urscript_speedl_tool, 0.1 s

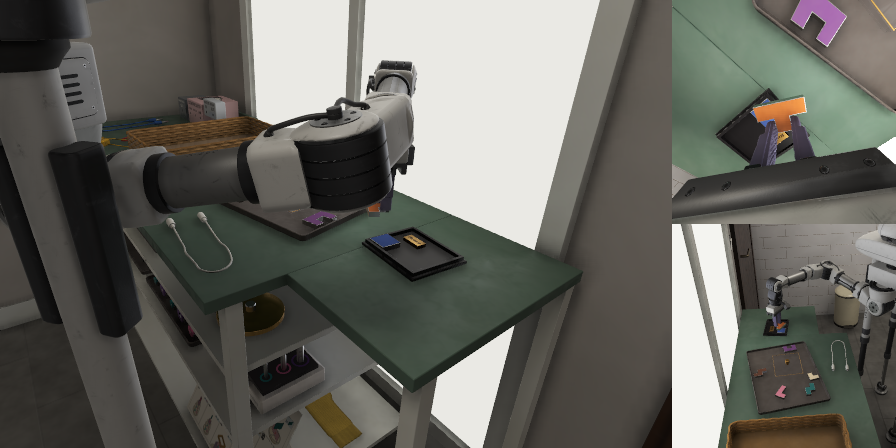R 104 318 774, 0 100 0, -8 0 100, 20. Base. Camera 403, 1 43 90, 100 -3 0

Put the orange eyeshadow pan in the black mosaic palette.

speedl(in_tool([-0.044, -0.174, 0.024, -0.03, -0.04, -1.12]), a=5)
rq_move(222)
set_base([0.000, 0.000, 0.00])
